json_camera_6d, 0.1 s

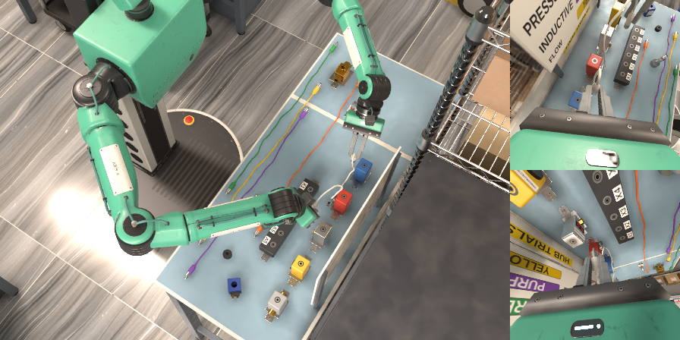R 161 112 1731, 44 11 89, -59 -71 38, 13. L 298 -50 1799, -19 88 44, -94 -30 18, 13. Base. Camera 1759, -3 -44 -90
{"right": {"position": [0.161, 0.112, 1.731], "rotation": [-0.677, 0.692, 0.250, -0.590, -0.713, 0.379], "gripper": 0.013}, "left": {"position": [0.298, -0.050, 1.799], "rotation": [-0.286, 0.378, -0.881, -0.938, -0.297, 0.177], "gripper": 0.013}, "base": [0.000, 0.000, 0.000]}

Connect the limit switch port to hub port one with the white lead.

{"right": {"position": [0.171, 0.090, 1.742], "rotation": [-0.713, 0.602, 0.361, -0.455, -0.788, 0.415], "gripper": 0.000}, "left": {"position": [0.288, -0.029, 1.784], "rotation": [-0.214, 0.362, -0.907, -0.967, -0.211, 0.144], "gripper": 0.000}, "base": [0.000, 0.000, 0.000]}
